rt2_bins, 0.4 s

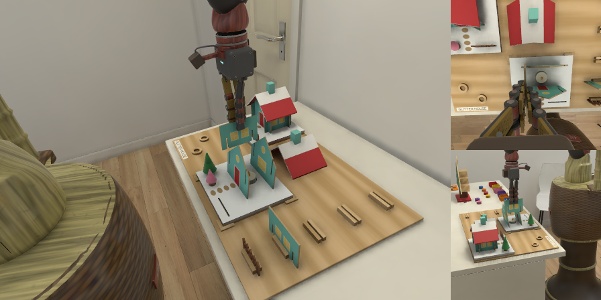R 432 241 168, 0 1 -100, 22 -97 -1, 2. Camera 338 -312 475, 8 82 -57, 98 -17 -11

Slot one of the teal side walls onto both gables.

0 129 125 124 128 128 128 255
